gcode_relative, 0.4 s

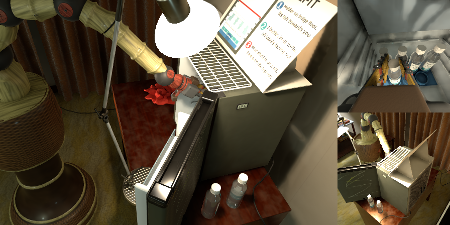R 762 -518 999, 77 -31 -56, -37 -93 0, 31. Base. Camera 23 -1123 1780, 46 56 -69, 80 -59 5

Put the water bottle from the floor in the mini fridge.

G91 G1 X-0.2 Y-0.1 Z-13.6 A0.1 B0.1 C0.0 S48.1
